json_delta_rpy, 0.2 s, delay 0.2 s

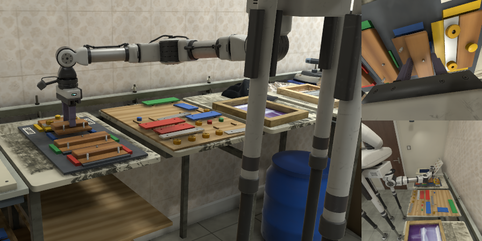R 703 459 57, 0 1 -100, 100 1 0, 47. Base. Camera -613 927 478, 78 -56 -29, -58 -82 3

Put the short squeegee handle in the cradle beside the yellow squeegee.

{"arm": {"position": {"x": 0.0, "y": 0.2, "z": -4.2}, "rotation": {"roll": -0.2, "pitch": 0.1, "yaw": 0.0}, "grip": 0.34}}
